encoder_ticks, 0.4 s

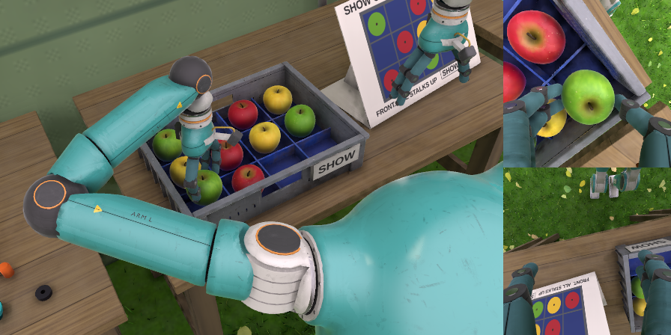R joints 130 82 -57 122 127 -108 -11, 353 -199 229, 0 0 -100, 0 100 0, 126, tips 0 -75 146, 12 74 147, -12 74 147. L joints 106 87 -57 123 -70 103 -151, 397 265 108, -9 6 -99, -82 57 11, 63, tips 0 42 145, 12 -39 146, -12 -38 146. Torso joints 379. Base. Camera -290 366 852, 66 -20 -72, -34 -94 -6
3522,2979,1396,3441,3493,824,1922,126,0,-75,146,12,74,147,-12,74,147,3251,3038,1395,3447,1255,3220,332,63,0,42,145,12,-39,146,-12,-38,146,379,0,0,2048

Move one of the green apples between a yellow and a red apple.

3519,2980,1396,3443,3492,826,1921,126,0,-75,146,12,74,147,-12,74,147,3372,2899,1374,3375,1302,3276,410,48,0,28,143,12,-27,145,-12,-26,145,380,0,0,2048
